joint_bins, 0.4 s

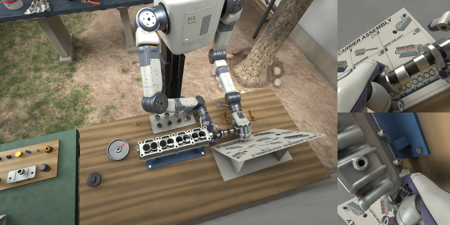R joints 49 17 -116 87 -35 -91 -77, 532 -58 104, 88 17 44, 47 -30 -83, 57, tips 15 11 124, 21 83 126, 4 83 125, -12 84 122, -27 86 109. L joints -1 2 -16 90 -1 -9 10, 582 66 58, 62 -26 -75, -75 11 -65, 46, tips 15 -17 125, 21 -80 126, 4 -76 125, -12 -76 121, -27 -79 110. Torso joints 825. Base. Camera 721 -444 950, -44 22 -87, 44 90 1

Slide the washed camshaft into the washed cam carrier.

128 128 128 128 128 128 128 152 128 128 128 128 128 128 128 128 128 128 128 128 128 128 128 130 129 127 139 130 94 129 117 128 128 128 128 129 128 128 128 128 128 128 128 128 128 128 128 128 128 128
